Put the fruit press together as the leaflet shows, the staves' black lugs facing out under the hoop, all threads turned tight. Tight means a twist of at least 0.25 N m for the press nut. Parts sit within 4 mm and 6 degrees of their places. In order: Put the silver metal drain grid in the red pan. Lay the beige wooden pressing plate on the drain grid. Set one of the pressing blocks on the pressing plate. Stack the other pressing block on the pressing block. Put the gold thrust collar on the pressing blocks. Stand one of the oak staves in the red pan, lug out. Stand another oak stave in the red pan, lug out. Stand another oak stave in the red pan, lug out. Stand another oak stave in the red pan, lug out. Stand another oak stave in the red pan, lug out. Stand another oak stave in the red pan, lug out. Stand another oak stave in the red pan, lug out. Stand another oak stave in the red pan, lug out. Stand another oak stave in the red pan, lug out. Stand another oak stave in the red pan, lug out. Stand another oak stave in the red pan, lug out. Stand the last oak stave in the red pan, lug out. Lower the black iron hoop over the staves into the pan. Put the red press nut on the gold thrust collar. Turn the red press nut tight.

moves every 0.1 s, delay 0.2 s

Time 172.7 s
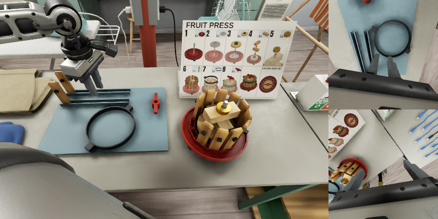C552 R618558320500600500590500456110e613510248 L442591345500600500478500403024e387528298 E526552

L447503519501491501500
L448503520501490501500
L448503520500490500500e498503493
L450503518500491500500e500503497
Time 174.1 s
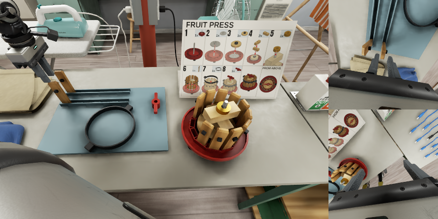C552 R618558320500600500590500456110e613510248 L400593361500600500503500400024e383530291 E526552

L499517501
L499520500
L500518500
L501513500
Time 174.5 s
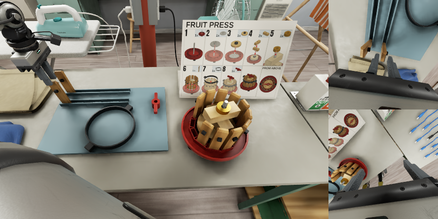C552 R618558320500600500590500456110e613510248 L400599361500600499504499400024e384530292 E526552

L500507500500500500476
hold
hold
hold
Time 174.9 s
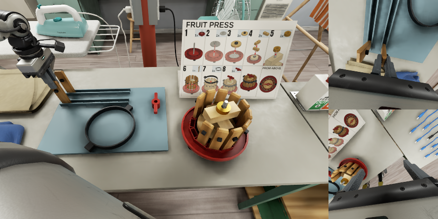C552 R618558320500600500590500456110e613510248 L400602361500600499504499400011e384530293 E526552

L500498500
L500486500
L505474499500502500500
L526475494500510500500
L548483489500520500500
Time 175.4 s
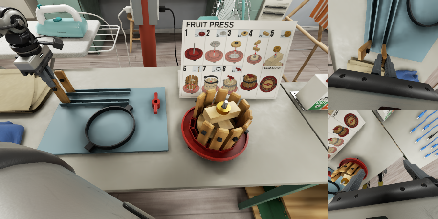C552 R619558320500600500590500456110e613510248 L400597361500600499503499400011e384530292 E526552

L561490486500526500500
L564494484500527500500
L565496484500527500500
L565496484499528499500
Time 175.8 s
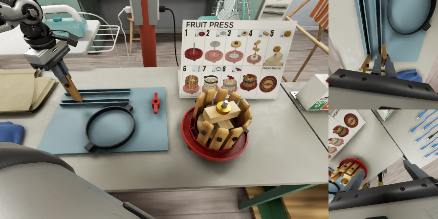C552 R618558320500600500590500456110e613510248 L424591355499600500469500405011e385529295 E526552

Re500499500 L566495484499528499500e520491530
L566495484500528499500
L565494485500527500500
L565496484499527500500
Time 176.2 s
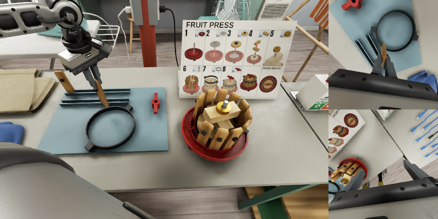C552 R618558320500600500590500456110e613510248 L452589348500600500433500426011e394526307 E526552

L565496484500528499500
L565495484500528499500e545490533
L565495484500527499500e552489531
L565495485500527499500e556491527
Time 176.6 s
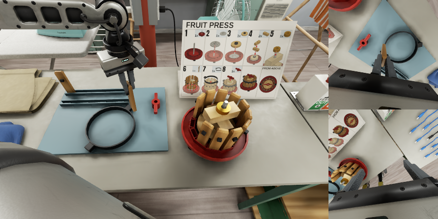C552 R618558320500600500590500456110e613510248 L480588341499600500409499459011e411522322 E526552

L565495484500527500500e561495523
L565495484500527500500e561495517
L564496484500527499500
L558498486500525499500
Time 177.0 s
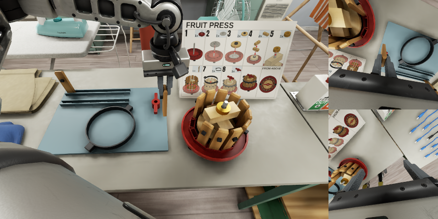C552 R618558320500600500590500456110e613510248 L508586334499600500400499498011e437519332 E526552

L539508490500516499500
L517518496500507500500
L504514500500502500500
L500506500
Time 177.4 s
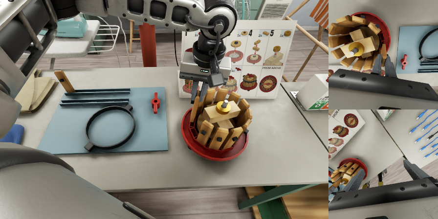C552 R618558320500600500590500456110e612510248 L525588329499600500403499523011e454521334 E526552

L500501500
hold
hold
hold
L500502500
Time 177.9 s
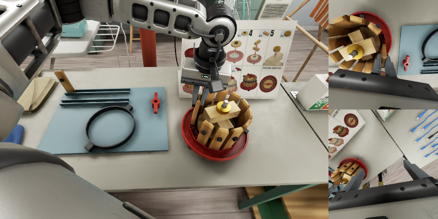C552 R618558320500600500590500456110e613510248 L525590329500600500403500524011e455522334 E526552

L500505500
L500506500
L500506500
L500506500
L500506500
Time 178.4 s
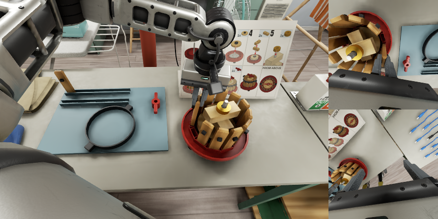C552 R618558320500600500590500456110e613510248 L525592329500600500403500524011e455523334 E526552

L500505501
L500505500
L500506500
L500506500
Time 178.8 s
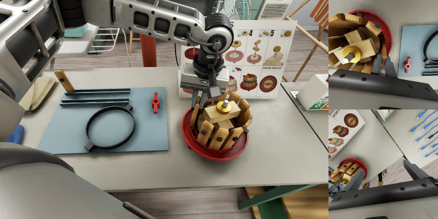C552 R618558320500600500590500456110e613510248 L525594330500600500403500524011e455524334 E526552

L500504500
hold
hold
L499501500500500500510
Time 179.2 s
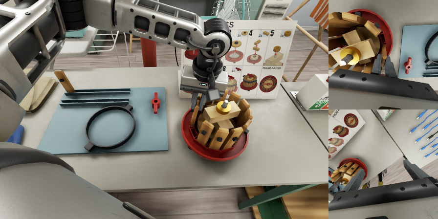C552 R618558320500600500590500456110e613510248 L526596330500600500403500524011e456525334 E526552

L499501500500500500506
hold
hold
L500497500
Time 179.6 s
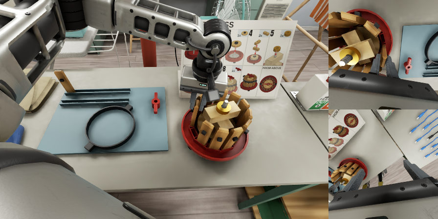C552 R618558320500600500590500456110e613510248 L525596329500600500403500524017e455525334 E526552

L499485501
L492474503500497499500
L473476510500488499500
L453485517500480500500e452488496
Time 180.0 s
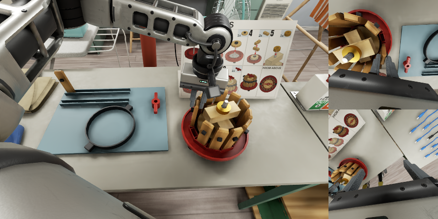C552 R618558320500600500590500456110e612510248 L524590330500600500403500522017e453522334 E526552

L441495521499476500500
L438501522499474500507
L437504523500474501500
L437504523500474501500
